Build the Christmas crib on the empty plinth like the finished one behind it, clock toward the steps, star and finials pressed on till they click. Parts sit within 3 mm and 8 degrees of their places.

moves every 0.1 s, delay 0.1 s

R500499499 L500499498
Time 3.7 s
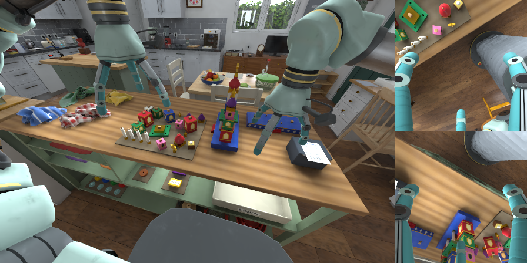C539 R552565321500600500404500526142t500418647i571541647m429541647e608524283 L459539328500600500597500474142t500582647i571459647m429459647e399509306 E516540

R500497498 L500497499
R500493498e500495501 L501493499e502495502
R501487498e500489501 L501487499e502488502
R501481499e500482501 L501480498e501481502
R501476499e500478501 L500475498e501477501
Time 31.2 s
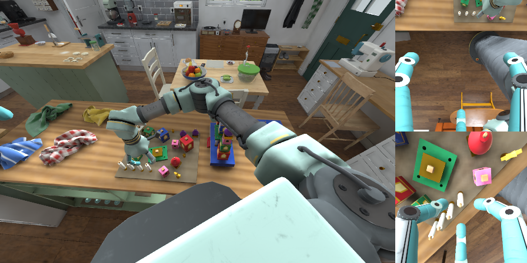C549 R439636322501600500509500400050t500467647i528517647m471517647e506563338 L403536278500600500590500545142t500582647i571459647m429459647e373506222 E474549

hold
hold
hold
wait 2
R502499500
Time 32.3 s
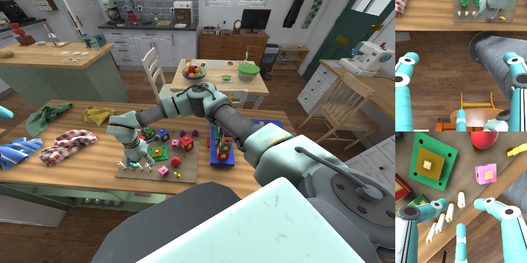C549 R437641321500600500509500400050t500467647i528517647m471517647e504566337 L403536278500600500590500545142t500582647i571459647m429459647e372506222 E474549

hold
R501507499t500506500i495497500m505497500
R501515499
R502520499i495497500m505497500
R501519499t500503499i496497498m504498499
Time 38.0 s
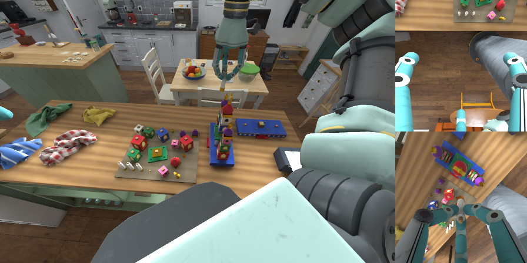C549 R521555358500600500502500400009t500487646i510506646m489506646e586514329 L403536278500600500590500545142t500582647i571459647m429459647e372506222 E474549

R559503524
R557512523501501499500
R554521522501501499500
R549532520
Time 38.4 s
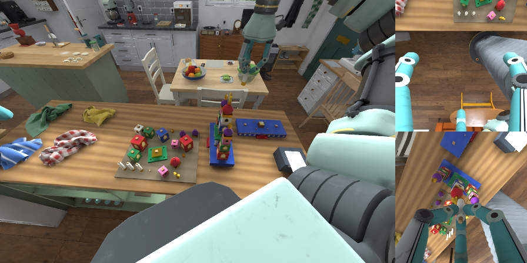C549 R546555369500600499500499400009t500487646i510506646m489506646e596516324 L403536278500600500590500545142t500582647i571459647m429459647e372506222 E474549

R544540518500501500500
R538547515
R534551513
R531553512501501499500
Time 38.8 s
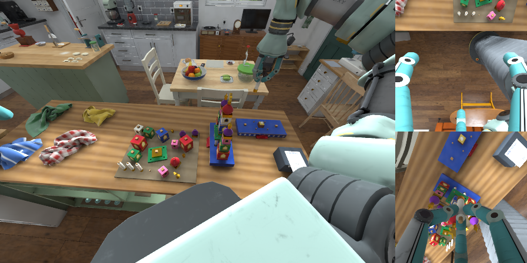C549 R563569377500600499499499400009t500487646i510506646m489506646e604526322 L403536278500600500590500545142t500582647i571459647m429459647e371506222 E474549

R529554511
R528554510
R528554510501501500500
R528554511
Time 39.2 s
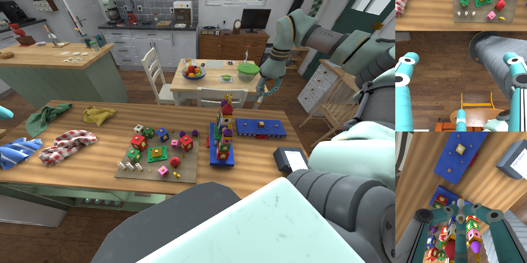C549 R573587381500600499498499400009t500487646i510506646m489506646e609537321 L403536278500600500590500545142t500582647i571459647m429459647e371506222 E474549

R527555511501502500500
R526556510e497516506
R524556508
R520554507
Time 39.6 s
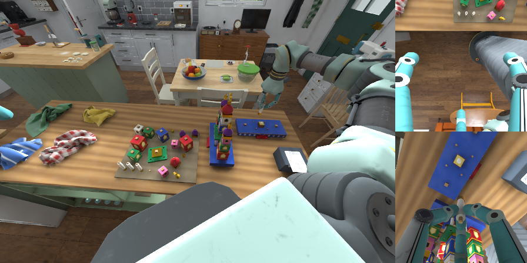C549 R583609386500600500497500400009t500487646i510506646m489506646e610545321 L403536278500600500590500545142t500582647i571459647m429459647e371506222 E474549

R516551505500501500500
R511545504
R507538502501501500500
R503529500
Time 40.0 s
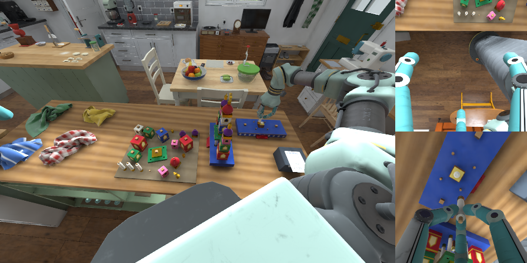C549 R591630389500600499496499400009t500487646i510506646m489506646e608551324 L403536278500600500590500545142t500582647i571459647m429459647e371506222 E474549

R501521499
R500511498
R500504498
hold
